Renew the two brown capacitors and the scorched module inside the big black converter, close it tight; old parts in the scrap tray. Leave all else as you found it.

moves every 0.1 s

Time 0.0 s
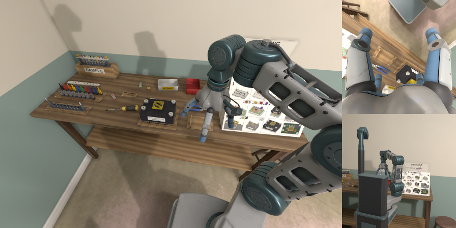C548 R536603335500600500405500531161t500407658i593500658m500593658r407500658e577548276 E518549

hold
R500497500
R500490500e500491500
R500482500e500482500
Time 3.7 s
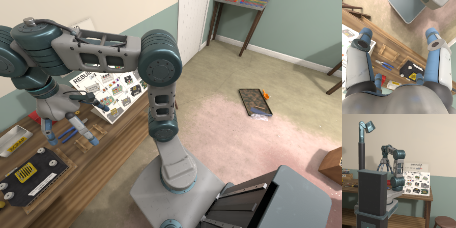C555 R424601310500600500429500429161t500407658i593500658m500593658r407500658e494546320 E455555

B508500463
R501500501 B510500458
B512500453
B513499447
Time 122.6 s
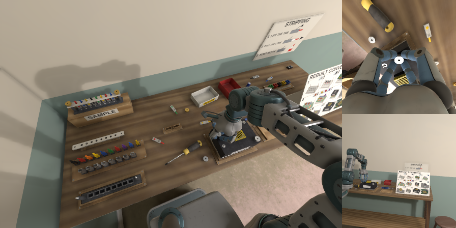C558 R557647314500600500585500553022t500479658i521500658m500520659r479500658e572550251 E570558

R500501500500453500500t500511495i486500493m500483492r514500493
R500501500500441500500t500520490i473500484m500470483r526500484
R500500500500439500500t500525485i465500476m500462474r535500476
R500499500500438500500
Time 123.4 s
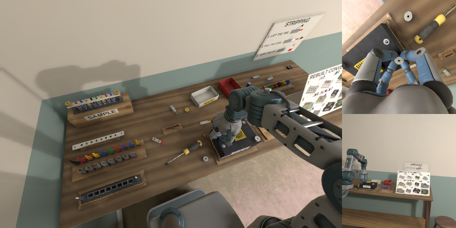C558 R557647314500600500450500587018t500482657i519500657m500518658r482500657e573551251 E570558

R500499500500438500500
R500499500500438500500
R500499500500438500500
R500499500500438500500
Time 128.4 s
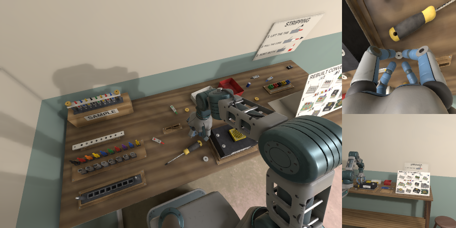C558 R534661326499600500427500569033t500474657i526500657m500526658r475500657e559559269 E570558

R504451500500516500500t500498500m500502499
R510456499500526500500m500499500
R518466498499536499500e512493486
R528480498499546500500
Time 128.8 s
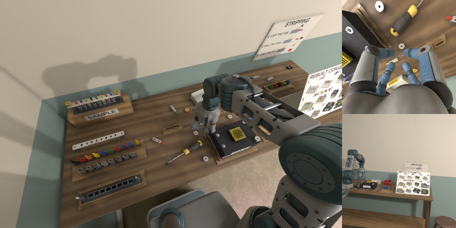C558 R539643326500600500456500590037t500472657i528500657m500528657r472500657e563554262 E570558

R534491497499552500500
R538497497500555500500
R538497497500555500500
R539497496500556500500
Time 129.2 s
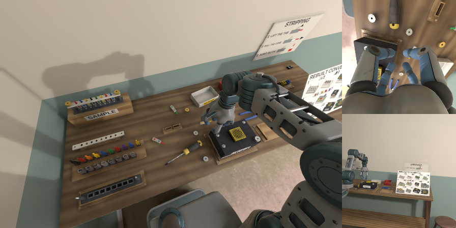C558 R553640324500600500530500595036t500472657i528500657m500527657r472500657e570552258 E570558

R538498495500556500500
R537499493500556500500
R536499491500556500500
R536499489500556500500
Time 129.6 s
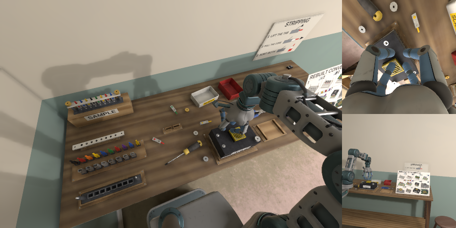C558 R569640322500600500590500544036t500472657i528500657m500527657r472500657e575550254 E570558

R535500487500556500500
R536500486500556500500
R535500485499556500500
R535500486499556500500e512499488
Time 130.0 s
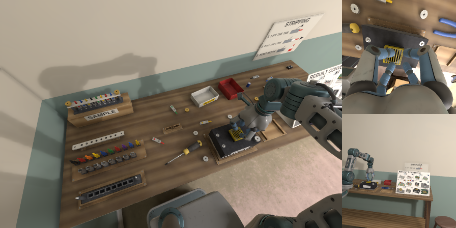C558 R584640316500600500594500465036t500472657i528500657m500527657r472500657e580549249 E570558

R535500486500555500500e512499488
R533501486500552499500e510499490
R529504488500546499500
R521510491500534500500
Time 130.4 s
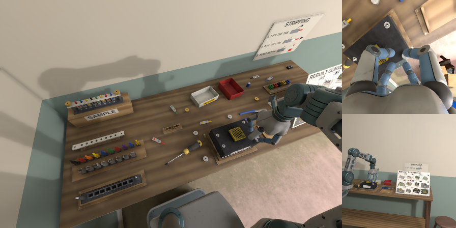C558 R597640311500600500545500411036t500472657i528500657m500527657r472500657e585549245 E570558

R514513494500522500500
R507514497500511500500
R502513499
R500509500
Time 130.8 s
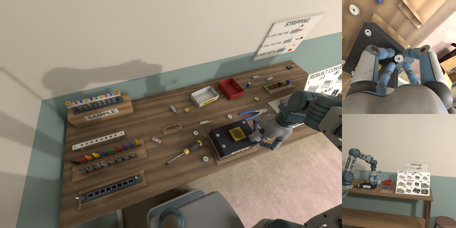C558 R601646309500600500525500403036t500472657i528500657m500527657r472500657e586549246 E570558

R500505500
hold
R500501500
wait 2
R500500500500502500500t500504500i496500500m500495500r504500500
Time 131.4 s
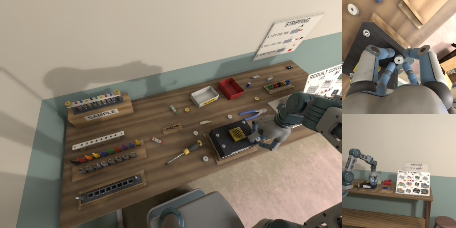C558 R601647309500600500526500403036t500472657i528500657m500527657r473500657e586550246 E570558

R500500500500504500500
Rt500504500i496500500r504500500
Rt500504500i496500500m500495500r504500500
Rt500504500i496500500m500495500r504500500
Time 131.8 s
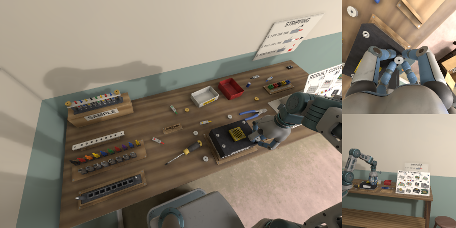C558 R601647309500600500522500403028t500476657i524500657m500523657r476500657e586550246 E570558

R500500500500496500500t500504500i496500500m500495500r504500500
R500500500500477500500t500504500i496500500m500501500r504500500
R500501500500455500500t500499500i496500500m500501499r499500500
R500501500500443500500t500504498i493500497m500490496r507500497
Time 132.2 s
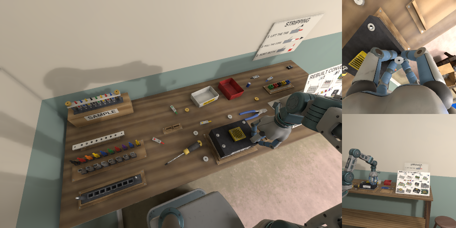C558 R601647309500600500552500414023t500480658i520500658m500522658r479500658e587550246 E570558

R500501499500440500500t500513493i480500489m500475488r521500489
R500501500500440500500t500522488i469500480m500465479r533500480
R499500500500440500500t500524486i466500476m500466477r534500477
R500500500500440500500i467500477
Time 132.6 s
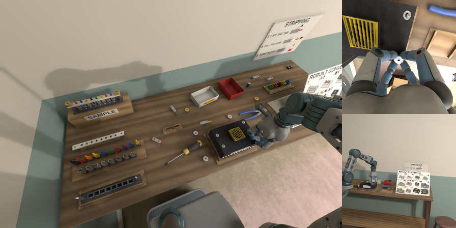C558 R601647309500600500599500483018t500481656i518500657m500518657r482500657e587550246 E570558

R499500500500440500500t500522487
R500500500500441500500i468500478m500466477
R500500500500441500500
R500500500500440501500
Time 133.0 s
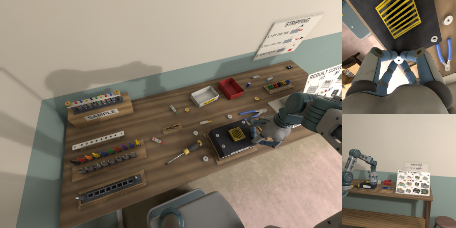C558 R601647309500600500578500563018t500481656i518500656m500518657r482500657e588551245 E570558

R500500500500440501500
R500500499500440500500
R500500499500441500500
R500500500499441500500
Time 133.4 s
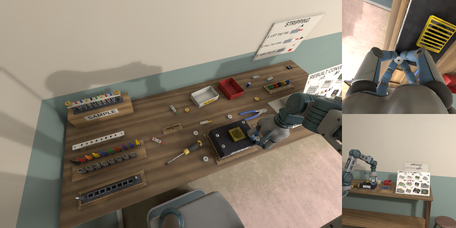C558 R601647309500600501503499600018t500481656i518500656m500518657r482500656e589552244 E570558

R500500500499440500500
R500500500500440500500
R501500500500441500500
R501500500500441500500e502504497
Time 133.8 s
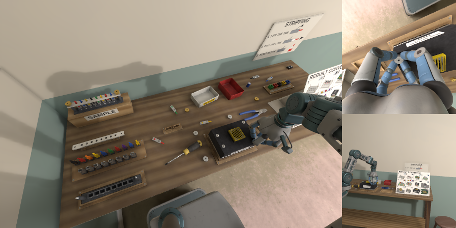C558 R601647309500600500426500568018t500481656i518500656m500518657r482500656e589552245 E570558

R501500500500440500500
R501500500500440500500
R500500500500441499500
R500500500501441500500
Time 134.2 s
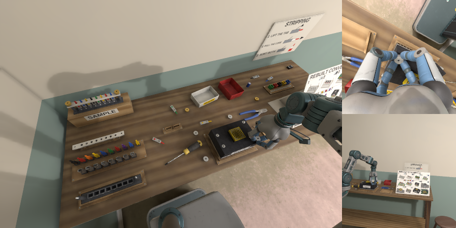C558 R601647309500600500401500489018t500481656i518500656m500518657r482500656e590553244 E570558

R501500500500440500500
R501500500500440500500
R500500500500444499500
R500500500501464500500
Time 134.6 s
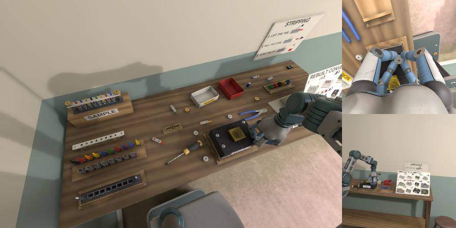C558 R601647309500600500442500418018t500481656i518500656m500518657r482500656e590554244 E570558

R500500500500486500500
hold
hold
R500500501501498500500t500517491i474499484m500474484r526499484
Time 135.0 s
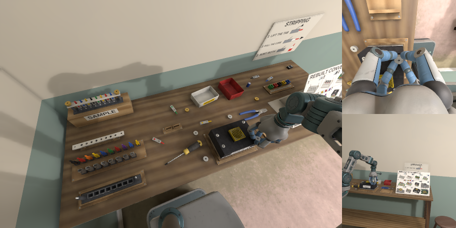C558 R601647309500600499453500412018t500481656i518500656m500518657r482500656e590554244 E570558

R500500501501501500500t500506498i491500496m500491496r509500496
R500500501500522500500t500499500i501500500m500501500r499500500
R500500501500546500500t500497500i503500500m500503500r497500500
R500500500500560500500t500495500i505500500m500504500r495500500
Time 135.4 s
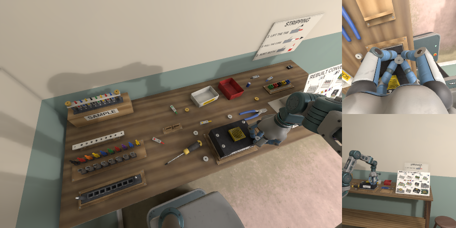C558 R601647309500600500429500430023t500479657i521500657m500520658r479500657e590553244 E570558

R500500500500563500500t500493500i507500500m500508500r493500500
R500500500500563500500i506500500m500508499
R500500500499562500500t500497501m500505500e501501500
R500500500499562500500i501500500
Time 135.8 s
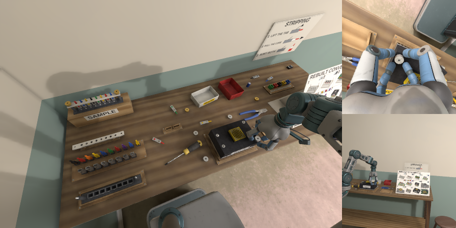C558 R601647309500600500400500501036t500473657i527500657m500527657r473500657e589553244 E570558

R501500499500563500500
R500500500500563500500m500499500
R500500500500562500500
R500500500500562500500
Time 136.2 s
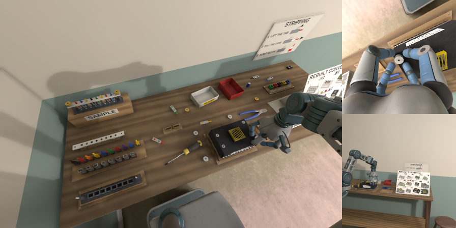C558 R601647309500600500448500585037t500473658i527500657m500528657r472500657e589553244 E570558

R500500500500562500500
R500500499500562500500
R500500500500562500500
R500500500500563500500
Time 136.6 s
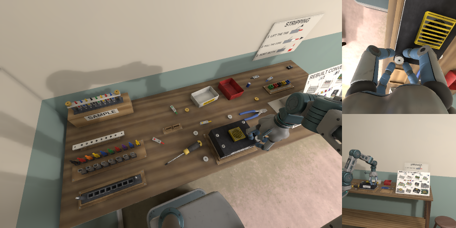C558 R601647309500600500534500594036t500473658i527500657m500527657r472500657e588552245 E570558

R500500500500563500500
R500500501501562500500
R499501501500562500500e500500500
R499500500500562500500
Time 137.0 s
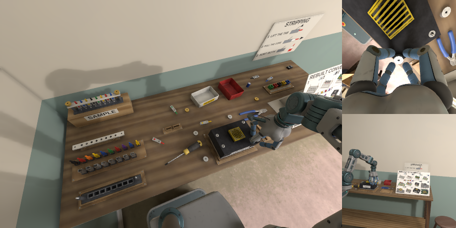C558 R601647309500600500595500532036t500473658i527500657m500527657r472500657e588551245 E570558

R500500499500563500500
R500500501501563500500
R500500500500562500500
R501500499500562500500
